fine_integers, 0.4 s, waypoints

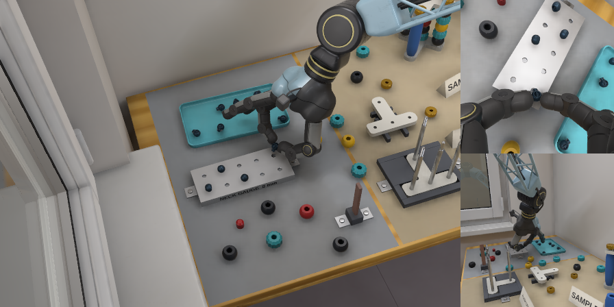R 658 300 822, -11 48 -87, 83 52 19, 8, tips 0 -17 158, 30 109 169, 0 14 160, -30 106 170. Base. Camera -47 462 1715, 62 -6 -78, -19 -98 -8
65806,29994,82184,-12805,-24371,-5590,776,0,-1733,15779,3034,10926,16879,0,1373,15995,-3035,10614,17047,0,0,0

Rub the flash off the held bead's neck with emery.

65640,29889,82380,-12551,-24372,-5581,0,0,-1333,15579,3034,10326,17279,0,673,15695,-3034,10285,17272,-15,0,-1
